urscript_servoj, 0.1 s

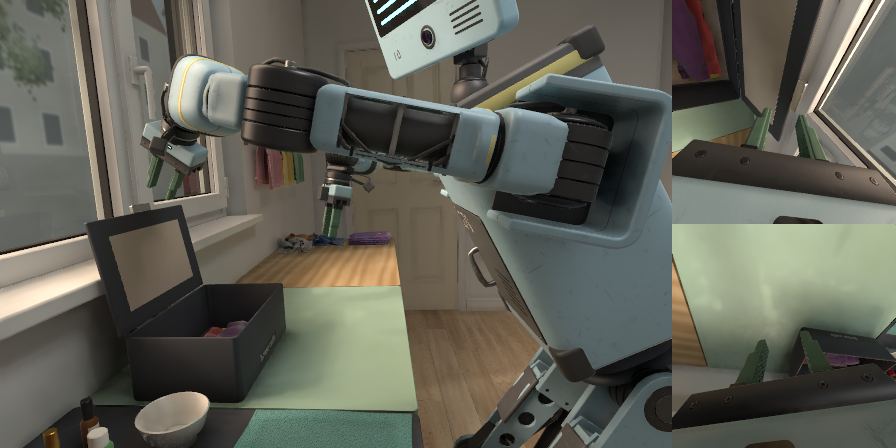R joints 129 66 -95 132 90 -81 41, 419 -253 227, 21 10 -97, -44 90 0, 46. L joints 130 11 -86 59 84 -66 -45, 716 10 370, 55 -31 -78, 81 -1 58, 35. Torso joints 411. Base. Camera 266 774 389, 13 -98 -14, -99 -12 -5
servoj([2.2466, 1.1437, -1.6521, 2.2960, 1.5686, -1.4194, 0.7099]) # right
rq_move(148) # right
servoj([2.2610, 0.1833, -1.4997, 1.0269, 1.4669, -1.1447, -0.7914]) # left
rq_move(174) # left
set_torso([0.411])
set_base([0.000, 0.000, 0.0000])

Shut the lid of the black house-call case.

servoj([2.2402, 0.1558, -1.4906, 0.9535, 1.4694, -1.1245, -0.8381]) # left
set_base([0.000, 0.000, -0.0001])
